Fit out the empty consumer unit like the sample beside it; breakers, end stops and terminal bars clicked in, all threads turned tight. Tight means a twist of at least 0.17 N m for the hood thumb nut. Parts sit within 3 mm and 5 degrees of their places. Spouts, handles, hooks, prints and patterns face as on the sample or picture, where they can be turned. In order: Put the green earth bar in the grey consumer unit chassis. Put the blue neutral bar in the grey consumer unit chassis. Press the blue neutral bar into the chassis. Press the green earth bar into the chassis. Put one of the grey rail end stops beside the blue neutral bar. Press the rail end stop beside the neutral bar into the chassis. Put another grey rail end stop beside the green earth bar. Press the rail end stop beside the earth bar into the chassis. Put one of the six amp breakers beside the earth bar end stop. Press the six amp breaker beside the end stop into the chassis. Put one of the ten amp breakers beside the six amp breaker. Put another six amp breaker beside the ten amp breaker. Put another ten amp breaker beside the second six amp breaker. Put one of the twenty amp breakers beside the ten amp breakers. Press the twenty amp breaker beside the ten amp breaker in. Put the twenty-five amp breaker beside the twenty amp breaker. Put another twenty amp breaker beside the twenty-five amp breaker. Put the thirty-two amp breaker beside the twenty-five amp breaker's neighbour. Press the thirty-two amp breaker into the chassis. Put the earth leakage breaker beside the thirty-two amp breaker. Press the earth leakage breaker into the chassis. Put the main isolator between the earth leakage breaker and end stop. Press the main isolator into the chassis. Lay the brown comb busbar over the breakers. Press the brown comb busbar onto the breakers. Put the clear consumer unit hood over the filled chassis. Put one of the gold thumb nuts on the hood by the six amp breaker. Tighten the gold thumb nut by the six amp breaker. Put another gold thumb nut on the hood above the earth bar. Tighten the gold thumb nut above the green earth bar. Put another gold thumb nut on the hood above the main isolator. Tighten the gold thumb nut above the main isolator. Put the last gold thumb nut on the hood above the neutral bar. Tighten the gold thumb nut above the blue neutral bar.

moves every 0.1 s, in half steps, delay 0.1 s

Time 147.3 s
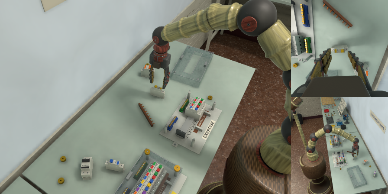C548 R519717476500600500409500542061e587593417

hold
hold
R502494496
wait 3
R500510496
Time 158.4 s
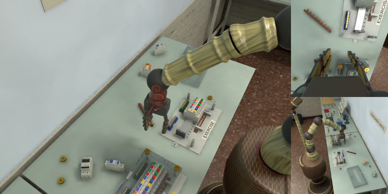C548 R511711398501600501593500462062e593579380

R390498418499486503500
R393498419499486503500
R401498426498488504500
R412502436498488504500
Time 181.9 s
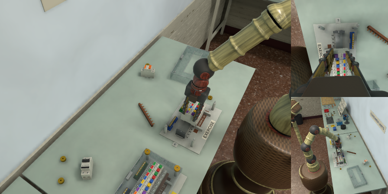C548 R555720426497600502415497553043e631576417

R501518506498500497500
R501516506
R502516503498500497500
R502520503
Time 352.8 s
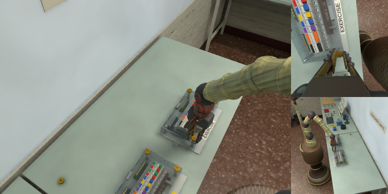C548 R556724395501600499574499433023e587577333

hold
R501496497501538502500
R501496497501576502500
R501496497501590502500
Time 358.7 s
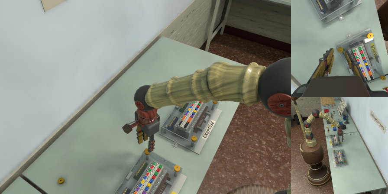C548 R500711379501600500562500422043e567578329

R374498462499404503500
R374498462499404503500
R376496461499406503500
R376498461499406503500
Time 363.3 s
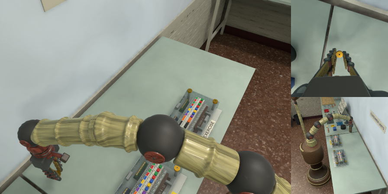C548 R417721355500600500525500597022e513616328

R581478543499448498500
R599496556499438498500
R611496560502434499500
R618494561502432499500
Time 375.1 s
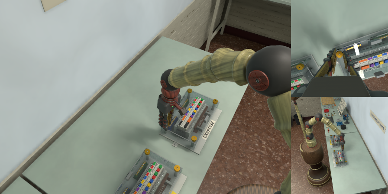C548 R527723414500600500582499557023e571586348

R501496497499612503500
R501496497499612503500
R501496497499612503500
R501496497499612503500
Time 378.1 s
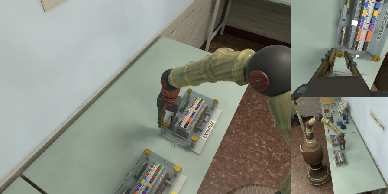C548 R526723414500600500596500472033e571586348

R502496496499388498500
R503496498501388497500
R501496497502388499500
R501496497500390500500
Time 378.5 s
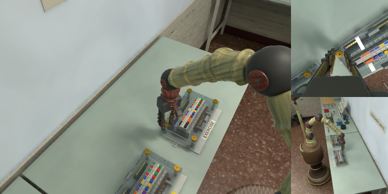C548 R527723414500600500585500553033e571586348

R501496497500390500500
R502496499502388499500
R502496499502388499500
R501498497500388500500
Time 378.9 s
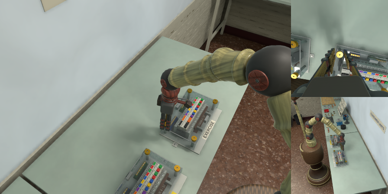C548 R526723414500600500518500598033e571586348

R501496497500388500500
R501496497502388499500
R501496497502388499500
R502496496500388500500
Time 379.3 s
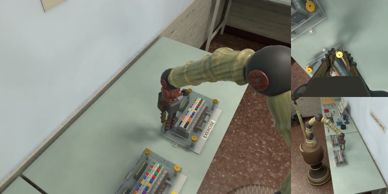C548 R526723414500600500439500580033e571586348

R502496496500388500500
R501496497502388499487
R501498497502388499500
R501496497500396500500
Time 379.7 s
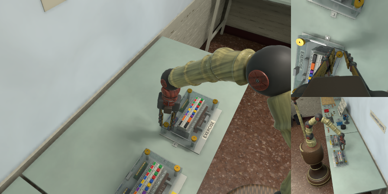C548 R526723414500600500400500508033e571586348

R502496499500436500500
R502496499500488500500
R502498496500546500500
R501498497500590500500
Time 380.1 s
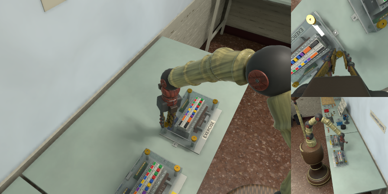C548 R526723414500600500407500463024e571586348

R501498497500608500500
R502498496501610502500
R502498496501612502500
R501496497499612503500
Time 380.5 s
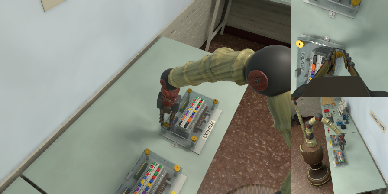C548 R526723414500600500406500534023e571586348

R501496497498612501500
R500496496498612501500
R500496496500612500500
R500496496499612503500
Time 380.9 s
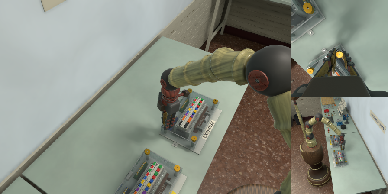C548 R526723414500600500462500593023e571586348

R500496496499610503500
R500496496499610503500
R500496496500612500500
R500496496498612501500
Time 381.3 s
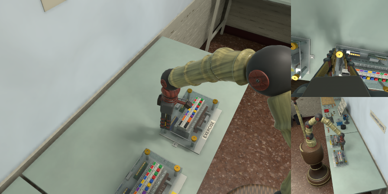C548 R527723414500600500542500591023e571586348

R501496497499612503500
R501496497499612503500
R501496497501612502500
R501496497501612502500
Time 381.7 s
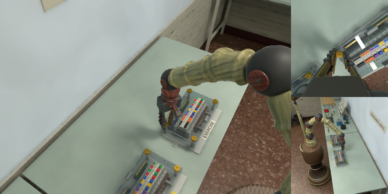C548 R527723414500600500596500529023e571586348

R501496497499612503500
R501496497499612503500
R501496497499612503500
R501496497501610502500
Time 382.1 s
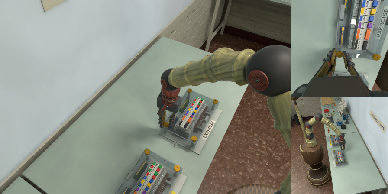C548 R527723414500600500586500449023e571586348

R501496497500610500500
R501496497500612500500
R501496497501612502500
R501496497501612502510
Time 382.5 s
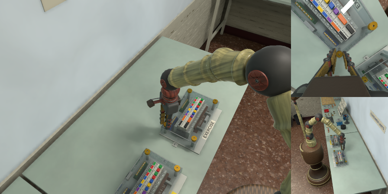C548 R526723414500600500521500402023e571586348

R501496497501612502500
R501496497500604500500
R501496497500566500500
hold
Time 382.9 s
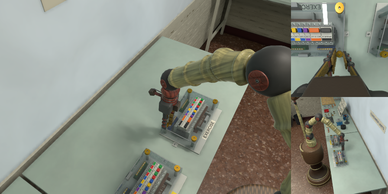C548 R526723414500600500443500418024e571586348

hold
hold
hold
hold
R501496497500458500500
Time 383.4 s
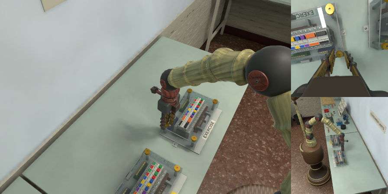C548 R526723414500600500435500424033e571586348

R501496497500414500500
R502496499500396500500
R503496498500396500500
R502496496500396500500
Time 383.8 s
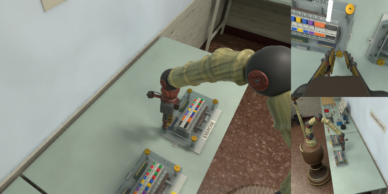C548 R526723414500600500480500402033e571586348

R501496497500396500500
R501496497502394499500
R501496497502394499500
R501496497500396500500
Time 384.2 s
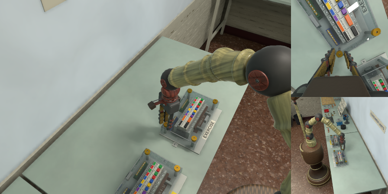C548 R526723414500600500555500416033e571586348

R501498497500396500500
R503498498500396500500
R502496496502396499500
R501496497502396499500
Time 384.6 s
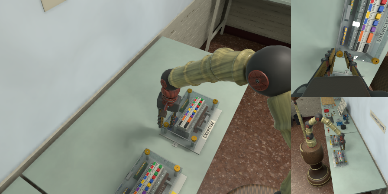C548 R526723414500600500598500479033e571586348

R501496497502396499500
R501498497499396498500
R502496499499396498500
R502496499500394500500
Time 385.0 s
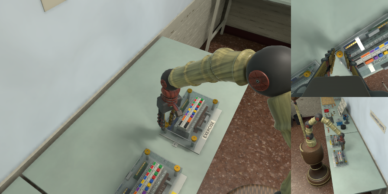C548 R526723414500600500585500553033e571586348

R501496497503394501500
R502496496502396499500
R502496496502396499500
R501498497500396500500
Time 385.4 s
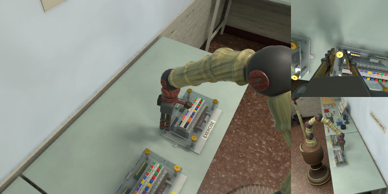C548 R526723414500600500522500597033e571586348

R501498497500396500500
R501496497502396499500
R501496497502396499500
R501496497502396499500
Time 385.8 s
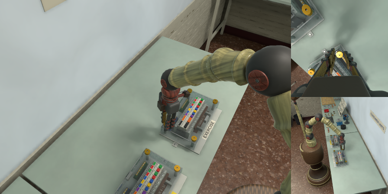C548 R526723414500600500448500585033e571586348

R502496499500396500500
R501496497500394500500
R501496497502394499481
R502496496502396499500
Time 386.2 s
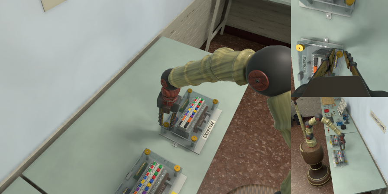C548 R526723414500600500403500524033e571586348

R502496496500404500500
R501496497500440500500
R502496499500488500500
R502498499500544500500
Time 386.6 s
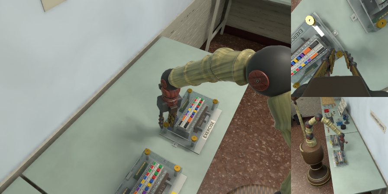C548 R526723414500600500408500460032e571586348

R501498497500588500500
R501498497500608500500
R501496497500610500500
R501496497500610500500
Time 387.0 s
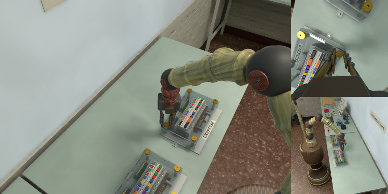C548 R526723414500600500401500512023e571586348

R502496496501610502500
R502496496501610502500
R502496496499610503500
R502496496499610503500
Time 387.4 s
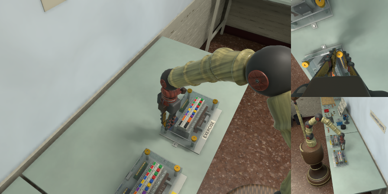C548 R526723414500600500441500581023e571586348

R502496496499610503500
R500496496500610500500
R500496496500612500500
R500496496498612501500
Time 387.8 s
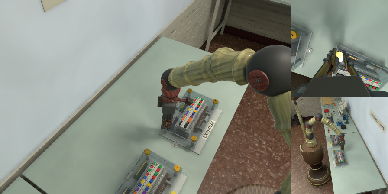C548 R526723414500600500519500598023e571586348

R500496496499610503500
R500496496499610503500
R500496496499610503500
R500496496499610503500
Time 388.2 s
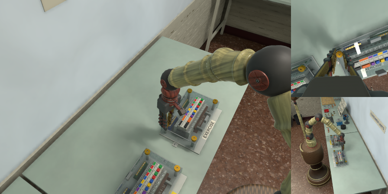C548 R527723414500600500585499553023e571586348

R500496496499610503500
R501496497499610503500
R501496497499602503500
R501496497499570503500
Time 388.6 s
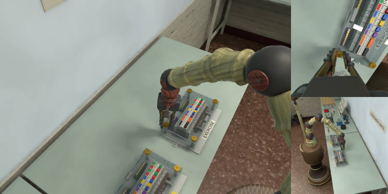C548 R527723414501600500596499474023e571586348

R501496497501534502500
R501496497501512502500
hold
hold
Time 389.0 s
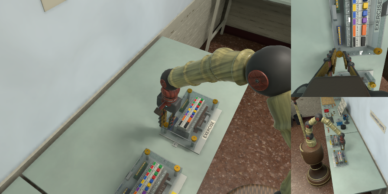C548 R527723414501600500582499443023e571586348

R501496497501536502500
R501496497501574502500
R501496497501590502500
R501496497501592502500
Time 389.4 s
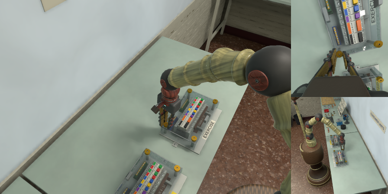C548 R527723414501600500564499423023e571586348

R501496497501592502500
R501496497501592502500
R501496497501592502500
R501496497501592502500
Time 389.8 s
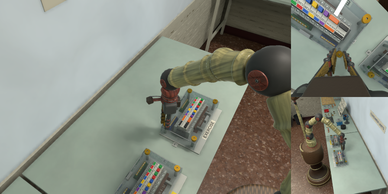C548 R526723414501600500501500400023e571586348

R501496497501592502500
R501496497500588500500
R501496497500560500500
R501496497500530500500
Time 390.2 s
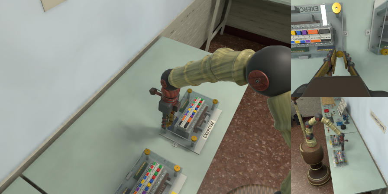C548 R526723414500600500439500420023e571586348

R502496496501512502500
R502496496500506500500
hold
hold
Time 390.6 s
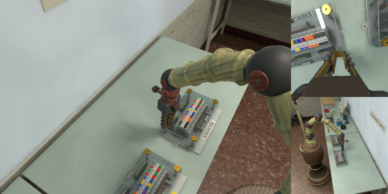C548 R526723414500600500429500429023e571586348

R502496496500502500515
hold
hold
R502496496500500500500
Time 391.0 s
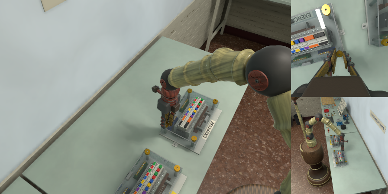C548 R526723414500600500429500430024e571586348

hold
hold
hold
hold
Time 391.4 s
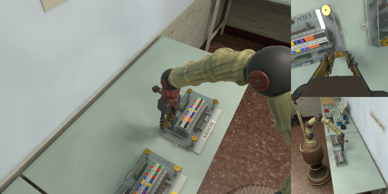C548 R527723414500600500429500430038e571586348

hold
R501480497
R502460496500500500540
R509434488500500500540
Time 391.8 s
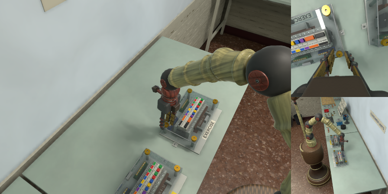C548 R526722414500600500429500430038e572585348

R518418476500500500540
R527412459501500502540
R538416446500500500540
R540422445499500498540
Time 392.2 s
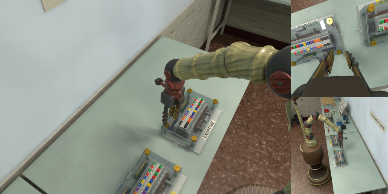C548 R530707409500600500429500430044e579578338

R535430449499500498538
R526448462
R517466474
R509482488
